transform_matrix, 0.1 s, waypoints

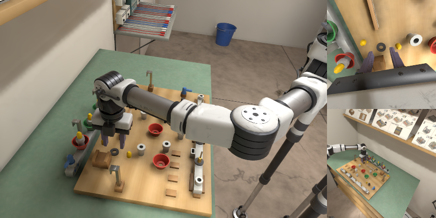R 819 138 68, 0 0 -100, -100 0 0, 44. Base. Camera 638 628 652, 5 -77 -64, -99 -14 9
matrix: -0.001 -1.000 0.001 0.819 -1.000 0.001 0.002 0.138 -0.002 -0.001 -1.000 0.068; gripper: 0.044
base: 0.000 0.000 0.000

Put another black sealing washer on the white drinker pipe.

matrix: -0.009 -1.000 0.001 0.819 -1.000 0.009 0.003 0.138 -0.003 -0.001 -1.000 0.057
base: -0.001 0.000 0.001
